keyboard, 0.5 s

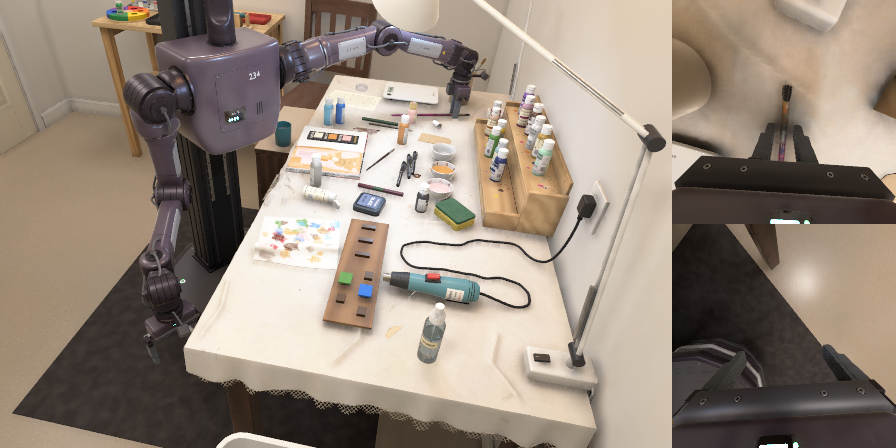R -362 995 744, 0 100 0, -72 0 -70, 110. L 483 728 1645, 0 100 0, 8 0 -100, 26. Base. Camera 1491, 3 61 79, 100 -5 0

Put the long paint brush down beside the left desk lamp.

L> f1 x26
